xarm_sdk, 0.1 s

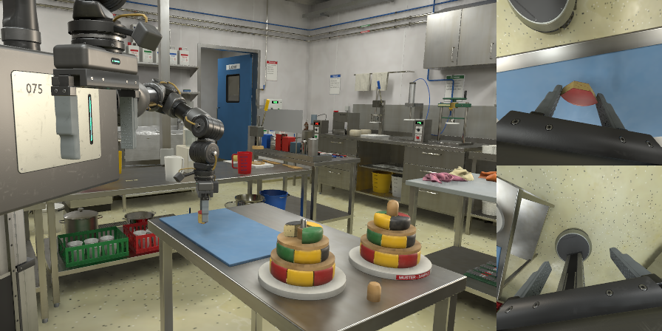R 347 -171 382, 0 0 -100, 0 -100 0, 110. L 187 552 75, 0 0 -100, -47 88 0, 63. Base. Camera 680 -618 439, -28 95 -15, 96 29 2
right.set_servo_cartesian([347.0, -171.0, 382.3, -179.9, -0.1, 0.0])
right.set_gripper_position(850)
left.set_servo_cartesian([187.2, 552.4, 74.9, 179.8, 0.1, -152.2])
left.set_gripper_position(486)
base.move(0.0, 0.0, 0.0)

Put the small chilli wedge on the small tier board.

right.set_servo_cartesian([346.7, -171.4, 382.3, -179.9, -0.1, 0.0])
left.set_servo_cartesian([225.8, 520.2, 80.8, 179.8, 0.1, -174.7])
left.set_gripper_position(467)
base.move(-0.1, 0.0, 0.0)
